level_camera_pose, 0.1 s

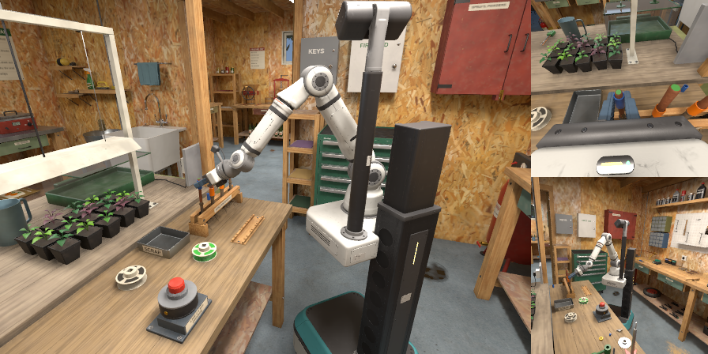R -267 409 1013, -81 50 30, 34 0 94, 17. Base. Camera 1401, 0 35 94, 100 1 0
R433602503419550530534500594017 B500500500

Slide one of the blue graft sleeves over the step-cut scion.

R433609503419551530534500594000
